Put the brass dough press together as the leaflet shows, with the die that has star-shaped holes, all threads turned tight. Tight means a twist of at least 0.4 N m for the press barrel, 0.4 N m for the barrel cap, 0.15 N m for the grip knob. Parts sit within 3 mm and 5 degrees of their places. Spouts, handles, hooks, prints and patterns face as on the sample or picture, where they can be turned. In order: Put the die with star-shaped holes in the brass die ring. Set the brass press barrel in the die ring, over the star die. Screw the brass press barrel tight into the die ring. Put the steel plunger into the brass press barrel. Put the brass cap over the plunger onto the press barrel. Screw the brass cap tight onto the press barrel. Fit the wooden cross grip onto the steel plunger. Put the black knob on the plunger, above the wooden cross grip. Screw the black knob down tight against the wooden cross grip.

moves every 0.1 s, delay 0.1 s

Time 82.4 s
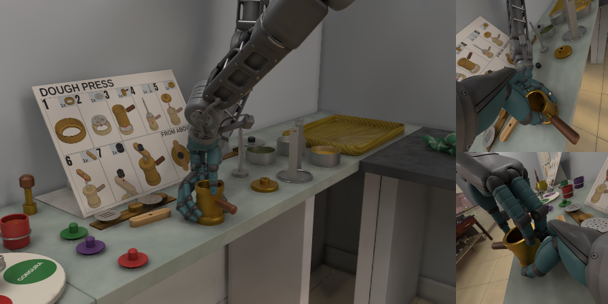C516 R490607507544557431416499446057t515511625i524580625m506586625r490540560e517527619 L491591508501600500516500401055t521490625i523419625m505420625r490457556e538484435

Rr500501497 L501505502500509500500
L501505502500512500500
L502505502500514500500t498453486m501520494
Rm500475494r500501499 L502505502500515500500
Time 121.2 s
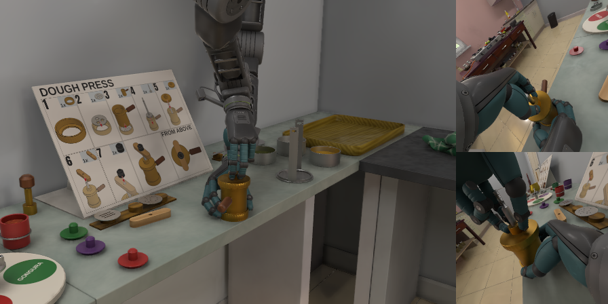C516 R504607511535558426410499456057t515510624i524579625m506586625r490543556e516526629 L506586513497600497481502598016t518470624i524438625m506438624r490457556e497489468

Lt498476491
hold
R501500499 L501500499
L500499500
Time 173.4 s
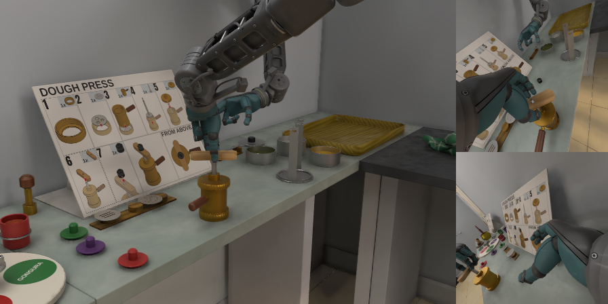C516 R502574590480543412403501522080t515499624i523594625m507595625r490540566e537492689 L494575513512599504511502401039t514480624i524426625m506426625r490460562e543482433

Lr500500504
L500497500
L500489500
L500482500
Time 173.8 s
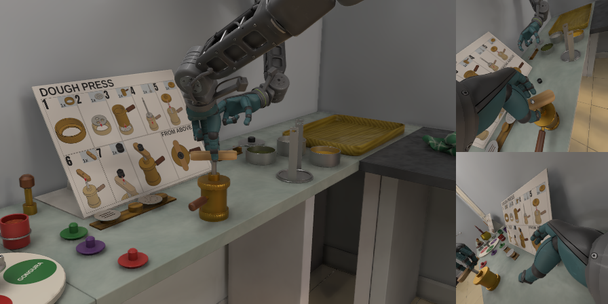C516 R502574590480543412403501522080t515499624i523594625m507595625r490540566e537492689 L494573513512599504511502401039t514480624i524426625m506426625r490460566e543481433

L500479501
L501482505500498501500
L501489515499496502500
L502497528499494503500
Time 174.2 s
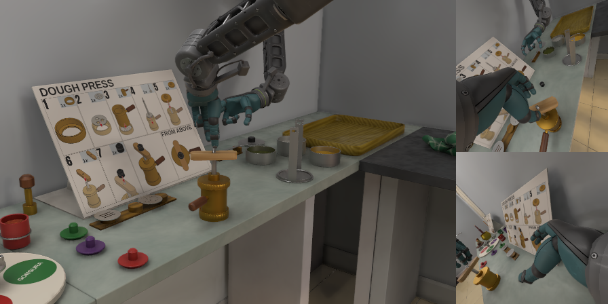C516 R502574589480543412403501522080t515499624i523594625m507595625r490540566e537492689 L494566516510599503514502401039t514480624i524426625m506426625r490460566e544479431

L502503541499494503500
L503508548499493503500
L503513551499493503500
L504518549499494503500
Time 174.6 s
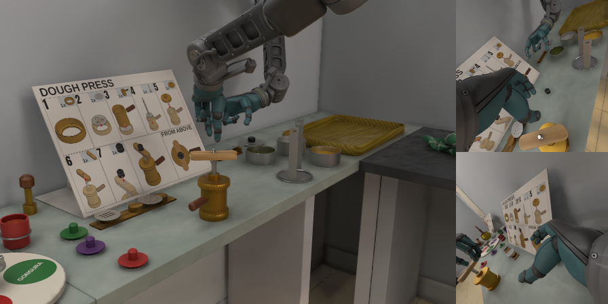C516 R502574590480543412403500522080t515499624i523594625m507595625r490540566e537492689 L495568531507600503522501403039t514480624i524426625m506426625r490460566e541485435

L503525546499495503500
L503531541499495503500
L503537536499495502500
L503541530499495502500
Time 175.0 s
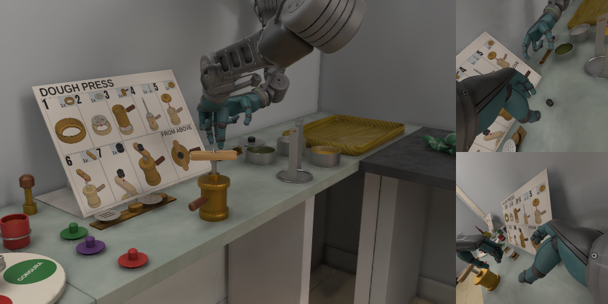C516 R502574590480543412403500522080t515499624i523594625m507595625r490540566e537492689 L496581552503600502530501405039t514480624i524426625m506426625r490460566e537503450

L502544522499495502500
L501541515499496502500
L501533508499497502500
L500521504
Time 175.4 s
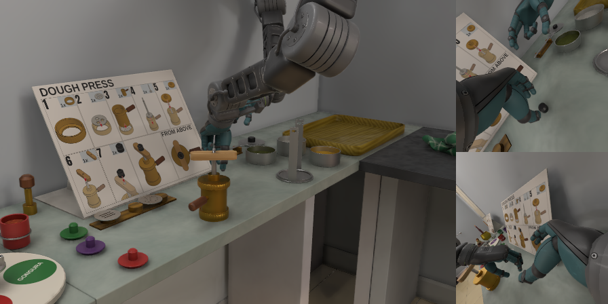C516 R502574590480543412403501522080t515499624i523594625m507595625r490540566e537492689 L496596559501600501535500406039t514480624i524426625m506426625r490460566e539511459

L500510501
hold
hold
L500508499t501497500i500503500m500503500
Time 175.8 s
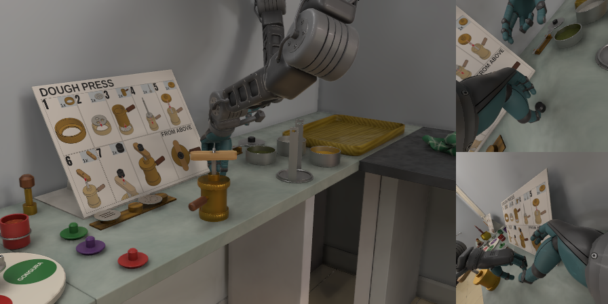C516 R502574590480543412403501522080t515499624i523594625m507595625r490540566e537492689 L496599559500600501536501407039t514480624i524426625m506426625r490460566e540513463

L500516500501501501500t501496500i499502500m500502500
R500500500 L500519501t500498500i500502500m500502500
L500517500t501494499i500503499m500503499
L500511500t500501500i500499500m500499500
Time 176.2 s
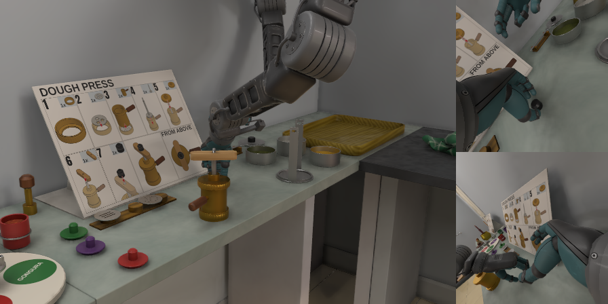C516 R502574590480543412403500522080t515499624i523594625m507595625r490540566e537492689 L496606560499600502535502406032t515476624i524429625m506429625r490460566e539515465

L500505499t500495499i500502500m500502500r500500499
Lt500503501i500499501m500499501r500500501
Lt500502501r500500501
L500500500t500497501i500505500m500505500
Lt500499500i500501500m500501500
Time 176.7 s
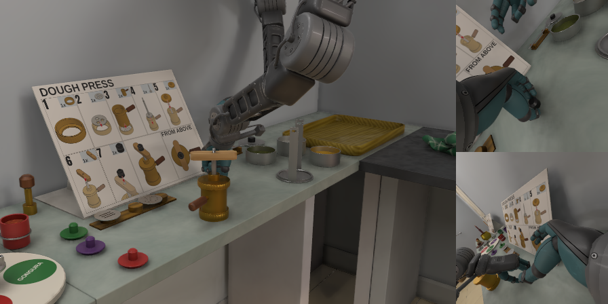C516 R502574590480543412403501522080t515499624i523594625m507595625r490540566e537492689 L496608559499600501535502406033t515477624i524429625m506429625r490460566e539515465

Lt500492498i499504499m500504499r500500498
Lt500495500i500505500m500505500r500500499
Lt500497500i500504500m500504500
Lt500499501i500504501m500504501r500500501
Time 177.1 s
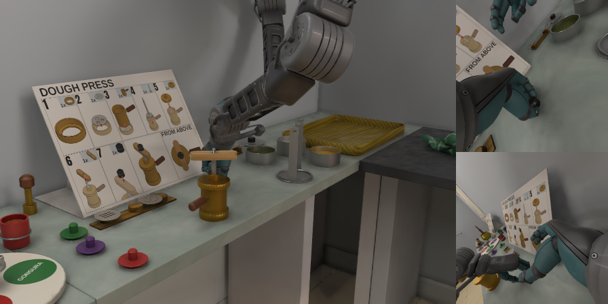C516 R502574590480543412403501522080t515499624i523594625m507595625r490540566e537492689 L496608559499600501535502406021t515470624i523434625m506434625r490460565e539515466

Lt500498500i500501500m500501500
Lt501490497i499504498m500504498r500500499
Lt502483494i499507497m500507496r500500497
Lt502481493i499508497m500508496
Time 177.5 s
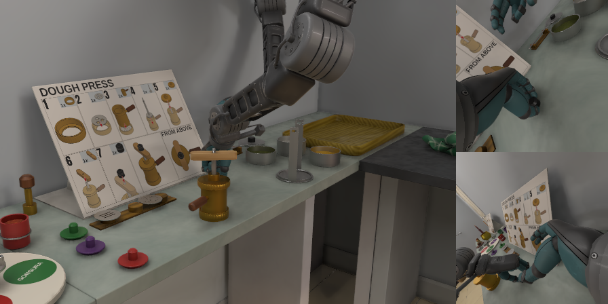C516 R502574590480543412403501522080t515499624i523594625m507595625r490540566e537492689 L496608559499600501535502406017t516468624i523436625m506437625r490460564e539515466

Lt501483494i499510497m500508497r500500497
Lt501484495r500500497
L500499500m499509497
L500493500r500499497
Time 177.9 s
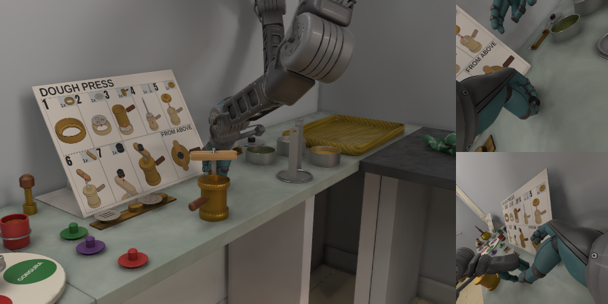C516 R502574590480543412403501522080t515499624i523594625m507595625r490540566e537492689 L496608559499600501535502406016t516468623i524437625m506437625r490460561e539515465

L500485500
L500473498500494500500
L500463496500487500500m500508497r500499498
L502457491500480500500
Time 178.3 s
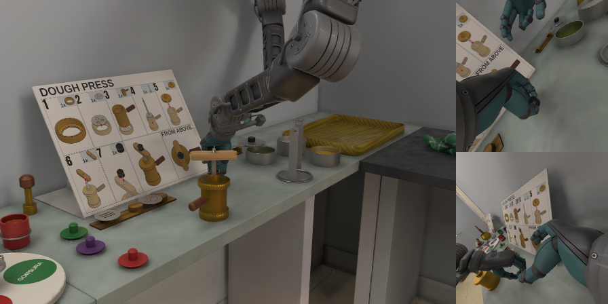C516 R502574590480543412403500522080t515499624i523594625m507595625r490540566e537492689 L496599559499600502540502409016t516468623i524437625m505437625r490459559e541514463

L501454486499476500500
L499456480499473500500r500499498
L498461477499473500500e536494493
L499467474499473500500
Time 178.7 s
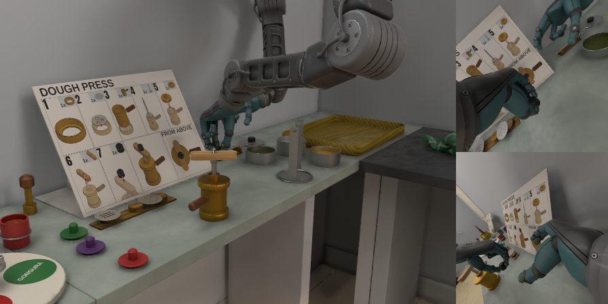C516 R502574590480543412403501522080t515499624i523594625m507595625r490540566e537492689 L496581552499600501569501428016t516468623i524437625m506437625r490457556e558513459

L499471472499473500500
L500476471499473501500
L499480470499473501500
L499484469500473500500
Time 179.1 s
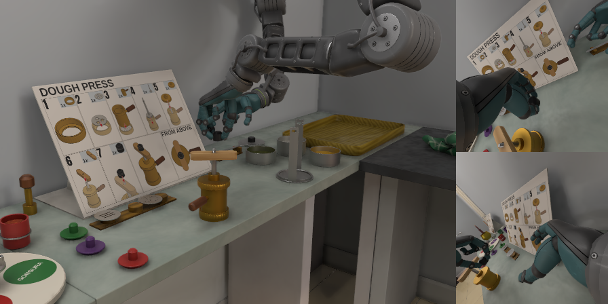C516 R502574590480543412403501522080t515499624i523594625m507595625r490540566e537492689 L495568539499600500593501464016t516468623i524437625m506437625r490457555e574509458

L498487468500472500500
L499490469499473500500
L499492471499473500500
L499495473499473500500e513501510
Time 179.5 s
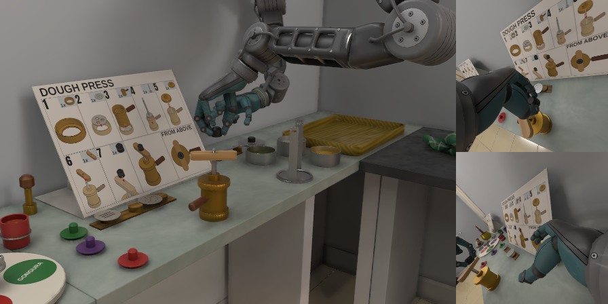C516 R502574590480543412403501522080t515499624i523594625m507595625r490540566e537492689 L495564527500600500600500498016t516468623i524437625m506437625r490457555e581508459

L499497475499473500500e511504512
L499499478499473500500
L499501481500473500500
L497501485500475501500
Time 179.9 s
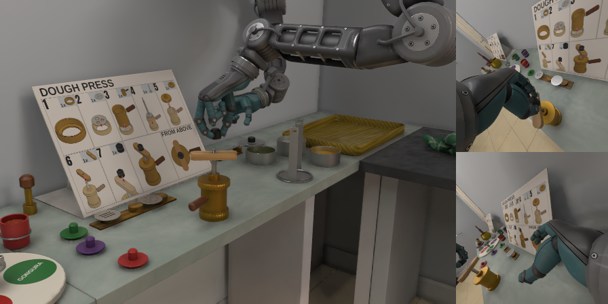C516 R502574589480543412403501522080t515499624i523594625m507595625r490540566e537492689 L494563517500600500593500536016t516468623i524437625m506437625r490457555e586509464

L495501488500479502500
L496501493500487501500
hold
L500500500
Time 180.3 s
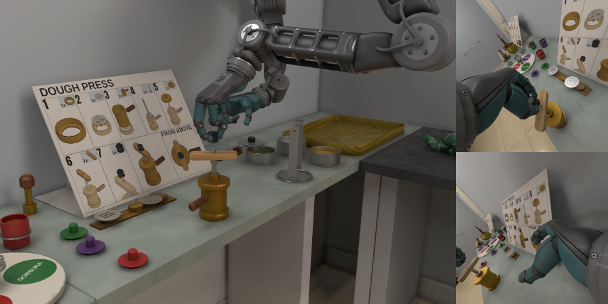C516 R502574590480543412403500522080t515499624i523594625m507595625r490540566e537492689 L493564513499600501581501559016t516468623i524437625m506437625r490457555e588513473

hold
hold
hold
L500501500
L501503501499500501500
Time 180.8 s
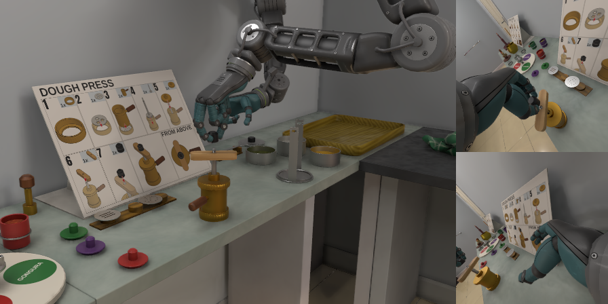C516 R502574590480543412403501522080t515499624i523594625m507595625r490540566e537492689 L493563513499600500581501558016t516468623i524437625m506437625r490457555e588513473

L501505501
L502506502
L501506501500500501500t500484495
L501506501
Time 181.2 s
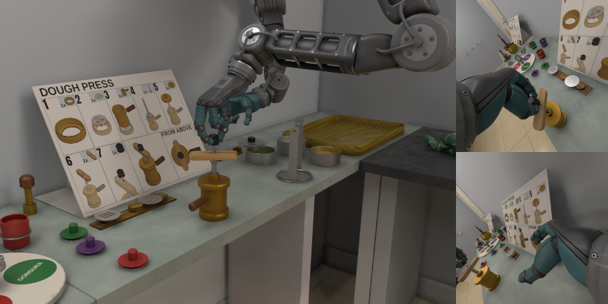C516 R502574590480543412403500522080t515499624i523594625m507595625r490540566e537492689 L493566513498600499581502558016t515468623i524437625m506437625r490457555e589513473

L501506500
L500505500
L500505500
L500506500
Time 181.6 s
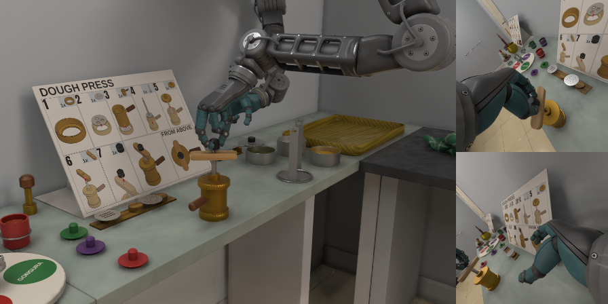C516 R502574590480543412403501522080t515499624i523594625m507595625r490540566e537492689 L493568514497600499581503558016t515468624i524437625m506437625r490457555e589513473

L500505500
hold
L500500500
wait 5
Lt502482494
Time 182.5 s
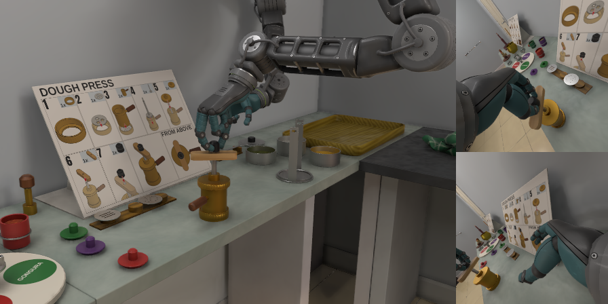C516 R502574590480543412403501522080t515499624i523594625m507595625r490540566e537492689 L493569514497600499581503558016t515468624i524437625m506437625r490457555e589513474

Lt502481493i498510497m500509496
L500502500500503500500t502480493i498511497m500510496
L500503500500507500500
L501503499500515500500
L501503500500524500500
L501503499500538499500
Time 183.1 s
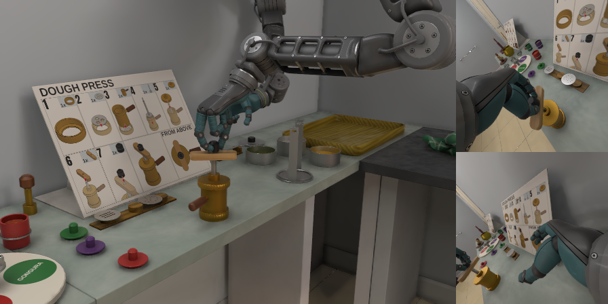C516 R502574590480543412403501522080t515499624i523594625m507595625r490540566e537492689 L493569514496600500589503546015t515468624i524438625m506438624r490457555e588509466

L501503500500549499500e477461437
R500500499 L501503499501554499500
L501503500501554498500
L501503500501550499500
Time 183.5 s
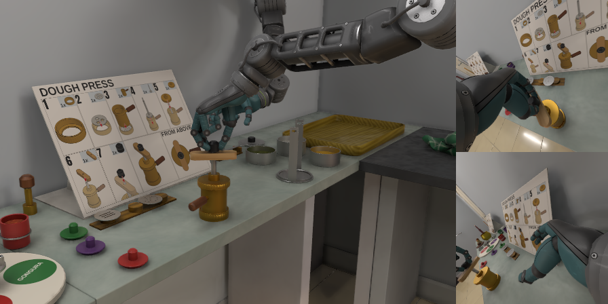C516 R502574589480543412403500522080t515499624i523594625m507595625r490540566e538492689 L494569514497600501598503480015t515468624i524438625m506438624r490457555e577493442

L501503500501545499500
L502503500501541499500
L501503500501538499500
L501503500501535499500
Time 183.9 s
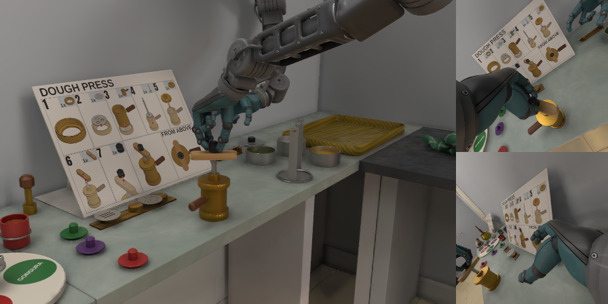C516 R502574589480543412403500522080t515499624i523594625m507595625r490540566e538492689 L494570514498600502567503426015t514468624i524438625m506438624r490457555e562482432

L501503500500535499500
L501503500500537499500
L501503500501539499500
L501503500501542499500t503479493m500509497
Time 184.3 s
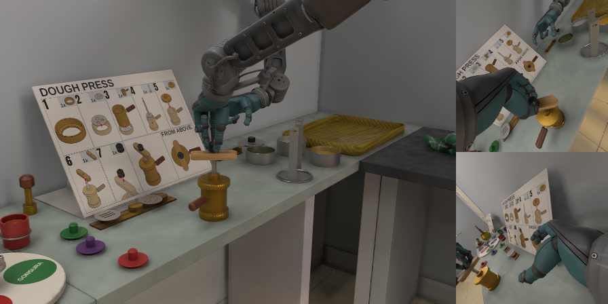C516 R502574589480543412403500522080t515499624i523594625m507595625r490540566e538492689 L494570513499600502523503403015t514468624i524438625m506438624r490457555e550480431

L501503501500548499500
L501502501500553499500
L501502501500556498500e453514520
L501503501500556498500
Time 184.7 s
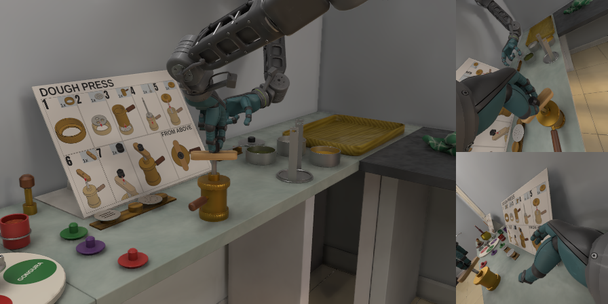C516 R502574589480543412403500522080t515499624i523594625m507595625r490540566e538492689 L494570513501600502465502406015t515468624i524438625m506438624r490457555e540484435

L501503501500556499500
L502502501500556499500
L502502501500556499500e458503527
L502503501499555500500
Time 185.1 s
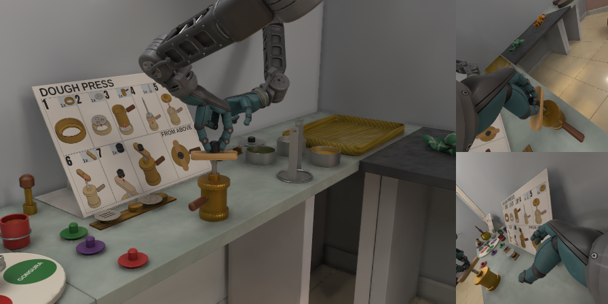C516 R502574589480543412403500522080t515499624i523594625m507595625r490540566e538493689 L494571513503600501405503467015t516468624i524438625m506439624r490457555e517488447

L502503500499555500500
L502502501499556499500
L501502501499556499500e469493524
L501502501500556500500e465482523
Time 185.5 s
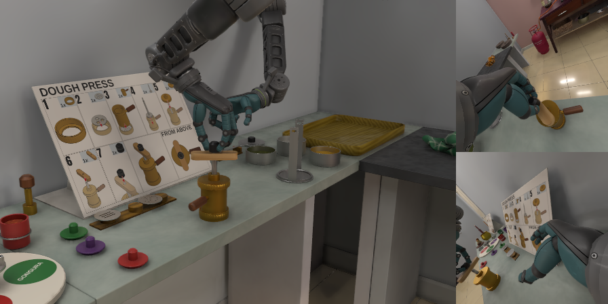C516 R502574589480543412403500522080t515499624i523594625m507595625r490540566e538492689 L494571513502600498406502534015t516468624i524438625m506439624r490457555e508488454

L501502500500556500500
L501502500499551500500
L502503500499541500500
L501502500500529500500
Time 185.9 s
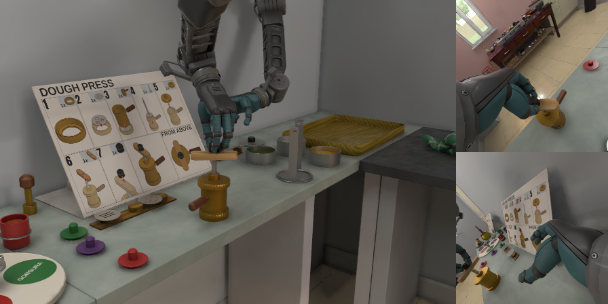C516 R502574589480543412403500522080t515499624i523594625m507595625r490540566e538493689 L495571513500600497463503593015t516468624i524438625m506438624r490457555e495481463

L501502500500515499500
hold
hold
L500500500t500479493m500508497
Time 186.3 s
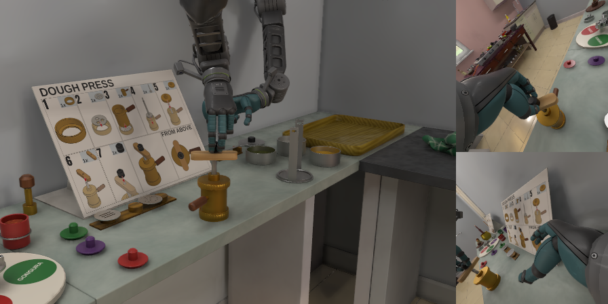C516 R502574589480543412403500522080t515499624i523594625m507595625r490540566e538493689 L495571513500600497481503598015t516468624i524438625m506438625r490457555e494479464

hold
hold
R501500500 L501501500
Lt501480493
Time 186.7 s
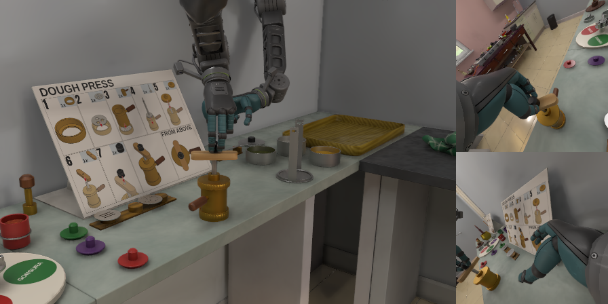C516 R502574589480543412403500522080t515499624i523594625m507595625r490540566e538493689 L495571513500600497481503598015t515468624i524438625m506438625r490457555e494479464

Lt500490497i499505498m500504498
R500500500 Lt500501500i500499500m500499500
Lt500502500i500498500m500498500
Lt500504500i500496500m500496500
Lt500507500i500493500m500493500r500501503
L500500500i500493500r500501505
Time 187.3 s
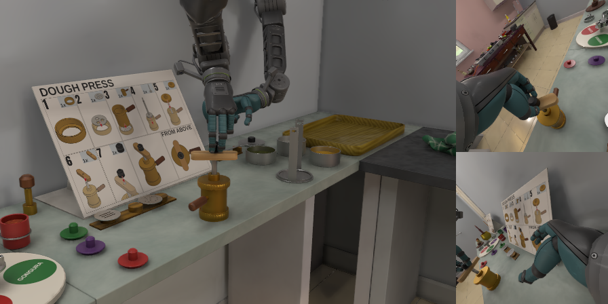C516 R502574589480543412403501522080t515499624i523594625m507595625r490540566e538493689 L495571513500600497481503598022t515472624i524434625m506434625r490457555e494479464

Li500497500r500501505
Lr500501506
L500500500500493500500r500501505e498497501
L499499499500482500500r500501504e497495500
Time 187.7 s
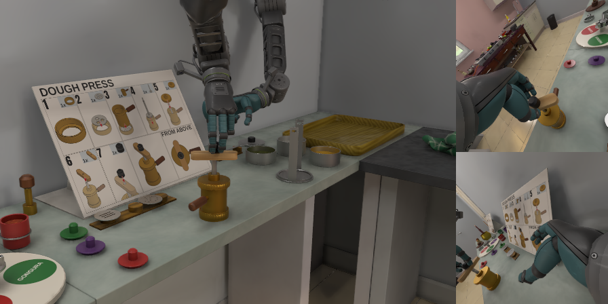C516 R502574589480543412403501522080t515499624i523594625m507595625r490540566e538493689 L495571513500600497480503598032t515477624i524429625m506430625r490459563e494479464

L498499499500468501500
L499499499501454501500
L501499500501446500500
L500499499501444500500e522506478
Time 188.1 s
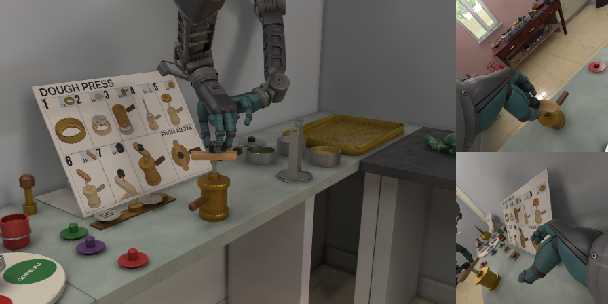C516 R502574589480543412403501522080t515499624i523594625m507595625r490540566e538493689 L495570513500600498434502575032t515477624i524429625m506430625r490460566e496480461

L499499500501444500500
L499500500501444500500e532508474
L500501500500444500500
L501500500500444500500
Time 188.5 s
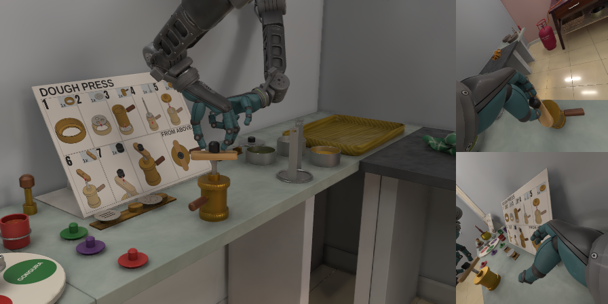C516 R502574589480543412403501522080t515499624i523594625m507595625r490540566e538493689 L494570513502600499400502504032t515477624i524429625m506430625r490460566e507483451

L500500500500445501500
L500500499500445501500
L500500500500444501500e544492474
L500500500500444501500
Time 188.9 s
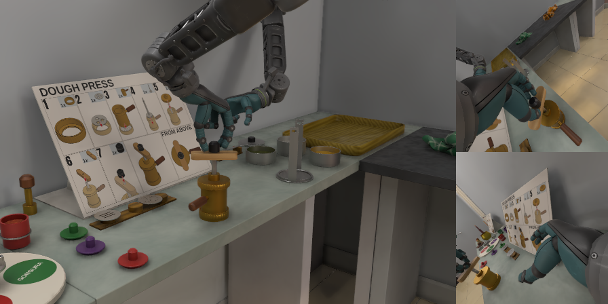C516 R502574589480543412403501522080t515499624i523594625m507595625r490540566e538493689 L494570513502600500435501424032t515477624i524429625m506430625r490460566e528483438

L500500500499444502500
L501501501499444502500
L501500501500449502500
L501500502500455501500e539500495
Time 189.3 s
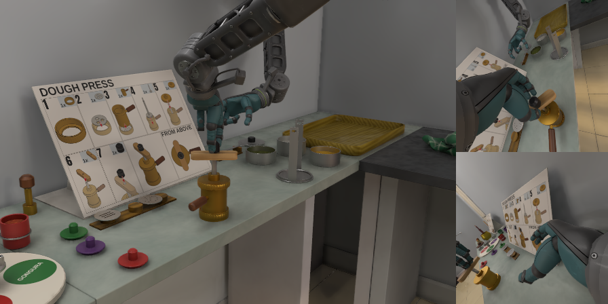C516 R502574589480543412403501522080t515499624i523594625m507595625r490540566e538492689 L494570513501600500500500400032t515477624i524429625m506430625r490460566e542480432

L501499502500460501500e541509501
L502500502500462501500e541514506
L501500501499464501500
L500500500499465501500
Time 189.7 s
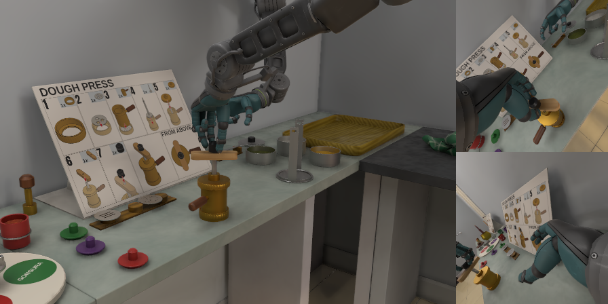C516 R502574589480543412403501522080t515499624i523594625m507595625r490540566e538493689 L494569514500600500554500416032t515477624i524429625m506430625r490460566e558482432

L499500501499462501500
L500500501500458501500
L500500501500453501500
L500500500499448501500
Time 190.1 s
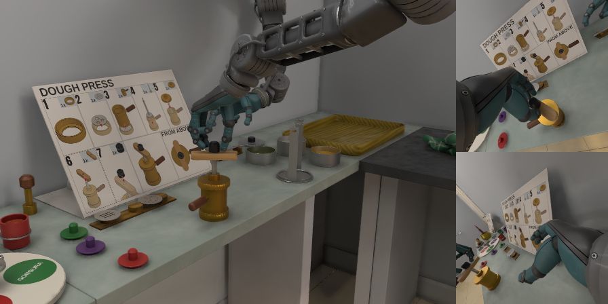C516 R502574589480543412403501522080t515499624i523594625m507595625r490540566e538493689 L494569514500600500594500465032t515477624i524429625m506430625r490460566e574492440

L499500500499445501500
L500500501499443501500
L500500501499443500500
L501501501499443500500
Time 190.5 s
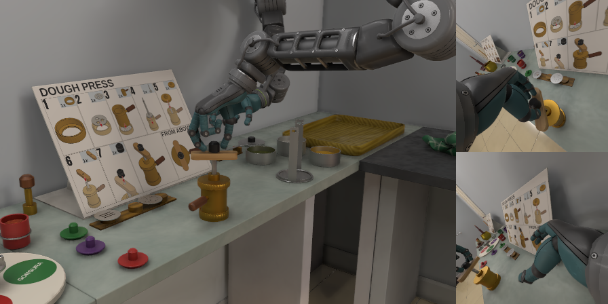C516 R502574589480543412403501522080t515499624i523594625m507595625r490540566e538493689 L493569513500600500591500542032t515477624i524429625m506430625r490460566e585510464

L500501501499443500500
L501500501499443499500e491529580
L500499502499446499500
L500499503499456499500
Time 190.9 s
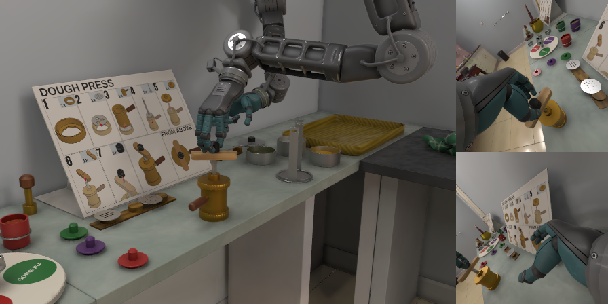C516 R502574589480543412403500522080t515499624i523594625m507595625r490540566e538493689 L493569512500600500533500595032t515477624i524429625m506430625r490460566e584522496

L500500503499468500500
L500500502500483500500
hold
hold
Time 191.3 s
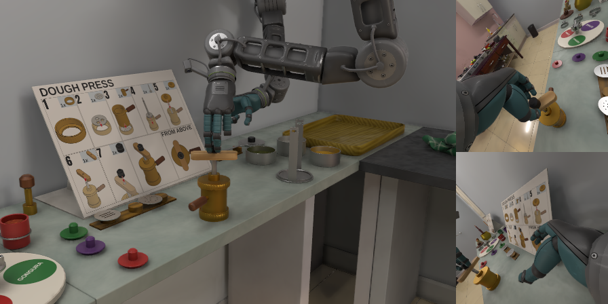C516 R502574589480543412403500522080t515499624i523594625m507595625r490540566e538493689 L493569513500600500503500600032t515477624i524429625m506430625r490460566e580523507

hold
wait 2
Lt500493500i500507500m500507500
Lt500494500i499502500m500502500
Lt500496500i500504500m500504500
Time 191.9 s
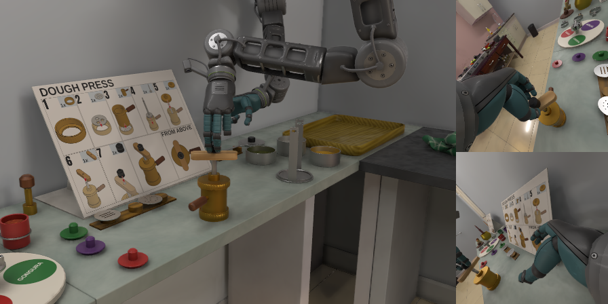C516 R502574589480543412403501522080t515499624i523594625m507595625r490540566e538493689 L493569513500600500504500600024t515472624i524433625m506434625r490460566e580523507

Lt500497500i500504500m500504500
Lt500497500
Lt500501500i500504500m500504500
Lt500493498i499503499m500502499
Lt501483495i499506498m500505497r500500497
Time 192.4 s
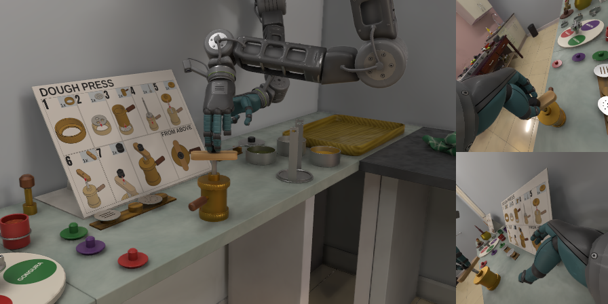C516 R502574589480543412403501522080t515499624i523594625m507595625r490540566e538493689 L493569513500600500504500600019t515472624i524438625m506437625r490460566e580523507

Lt502477492i499508497m500508496
Lt502480493i499509497r500500497
L500501499500502500500t502480493i498510496m500510496r500500497
L500503499500505500500
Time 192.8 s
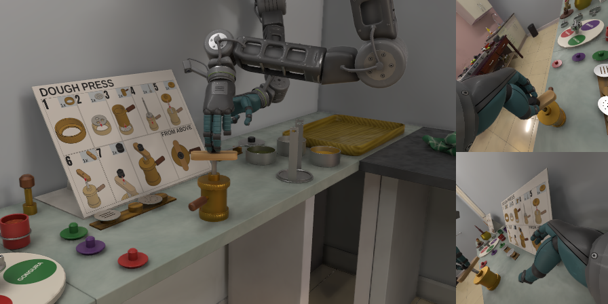C516 R502574589480543412403500522080t515499624i523594625m507595625r490540566e538493689 L493569513500600500505500600016t516468623i524438625m506437624r490460562e580523507

L500503499500512500500t501483495i499508498m500509497r500500497e504499483
L500502500500520500500t500485496i499507499m500507498r500499497
L500502499500533500500t501483494i499508498m499508497
L500503499500546499500t501480493i499508497m499509497r500499498e514485440
